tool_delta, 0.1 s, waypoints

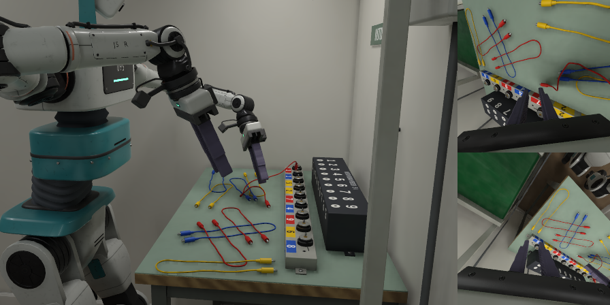R -13 220 825, 39 91 16, -37 0 93, 26. L 109 379 1288, 24 83 -50, -11 54 83, 27. Base. Camera 1251, 0 22 97, 100 -1 0

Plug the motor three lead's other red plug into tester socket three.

R500500500 L495502505499504456500 B500500500
